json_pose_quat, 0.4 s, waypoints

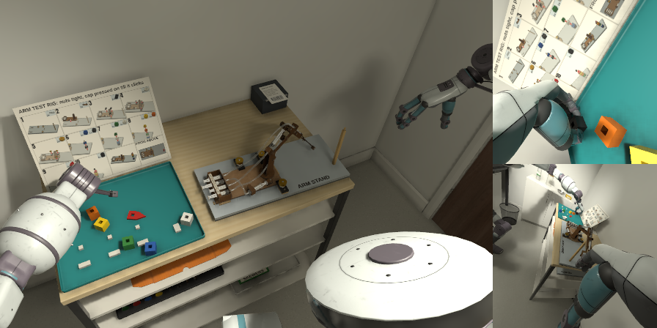R 805 -449 222, 0 1 -100, 9 100 1, 119, tips 21 -14 152, 30 130 154, 6 130 155. L 707 697 32, -10 44 -89, -97 -24 0, 25, tips 22 -34 153, 33 -80 154, 9 -80 154. Base. Camera -36 240 1015, 66 -9 -75, -10 -99 4
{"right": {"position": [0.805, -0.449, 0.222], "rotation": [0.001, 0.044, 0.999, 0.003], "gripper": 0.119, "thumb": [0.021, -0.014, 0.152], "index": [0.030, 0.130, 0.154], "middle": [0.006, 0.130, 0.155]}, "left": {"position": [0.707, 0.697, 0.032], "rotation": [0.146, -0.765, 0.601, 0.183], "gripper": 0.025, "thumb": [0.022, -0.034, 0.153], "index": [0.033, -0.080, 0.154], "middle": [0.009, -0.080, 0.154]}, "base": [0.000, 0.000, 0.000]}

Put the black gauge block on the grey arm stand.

{"left": {"position": [0.707, 0.698, 0.081], "gripper": 0.011, "thumb": [0.023, -0.047, 0.150], "index": [0.033, -0.073, 0.153], "middle": [0.008, -0.075, 0.152]}}
